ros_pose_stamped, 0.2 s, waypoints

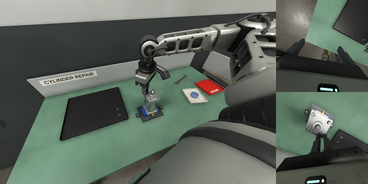R 363 -252 158, 0 0 -100, -46 89 0, 12. L 395 257 253, 0 0 -100, 0 -100 0, 110. Base. Head -33 45. Camera 108 -44 478, 59 -39 -71, -54 -84 0
right_pose: {position: {x: 0.3626, y: -0.2520, z: 0.1576}, orientation: {x: 0.237, y: -0.971, z: 0.000, w: 0.001}}
right_gripper: {position: 0.0119}
left_pose: {position: {x: 0.3948, y: 0.2567, z: 0.2532}, orientation: {x: 1.000, y: 0.000, z: 0.000, w: 0.000}}
left_gripper: {position: 0.1100}
base: {forward: 0.0000, left: 0.0000, turn_left: 0.000}
head: {pan: -0.575, tilt: 0.784}

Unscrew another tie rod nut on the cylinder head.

right_pose: {position: {x: 0.3614, y: -0.2501, z: 0.1576}, orientation: {x: 0.469, y: -0.883, z: 0.001, w: 0.000}}
right_gripper: {position: 0.0003}
left_pose: {position: {x: 0.3949, y: 0.2568, z: 0.2528}, orientation: {x: 1.000, y: 0.000, z: 0.000, w: 0.000}}
head: {pan: -0.573, tilt: 0.784}
